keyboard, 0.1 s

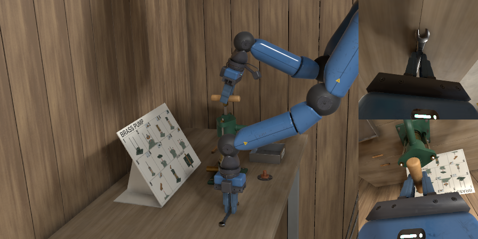R 149 397 1640, -32 94 14, -40 0 -92, 22. L 128 704 1355, 0 100 1, 92 1 -39, 13. Base. Camera 1497, -2 27 96, 100 6 0

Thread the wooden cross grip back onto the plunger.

R> e7 x22 L> x13
